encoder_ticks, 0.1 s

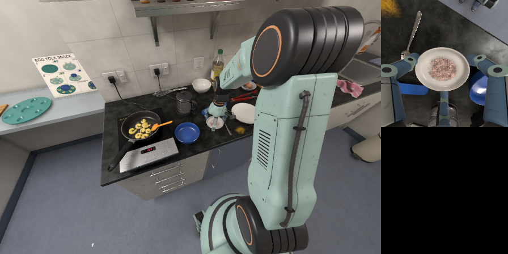R joints 14 22 110 2 42 -102, 443 -112 82, 1 0 -100, 7 100 0, 91, tips 0 -58 147, 44 26 147, -45 26 146. Torso joints 310. Base. Head -20 52. Camera 40 184 646, 58 -21 -78, -34 -94 0
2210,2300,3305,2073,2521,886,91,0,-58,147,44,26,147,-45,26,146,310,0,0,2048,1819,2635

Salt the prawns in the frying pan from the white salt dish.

2214,2246,3272,2075,2613,902,76,0,-47,147,30,17,145,-30,17,145,310,0,0,2048,1818,2635
